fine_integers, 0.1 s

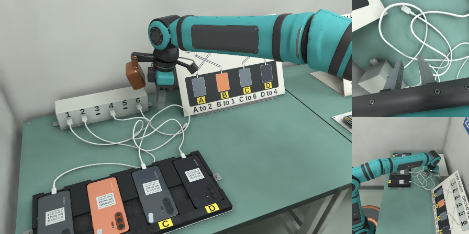R 644 376 919, 3 12 -99, -99 16 -1, 30. Camera -71 547 1433, 75 -23 -62, -30 -96 0
64363,37625,91942,-19702,23134,1184,2975

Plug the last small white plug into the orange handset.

63186,33705,92047,-24486,19020,786,2975
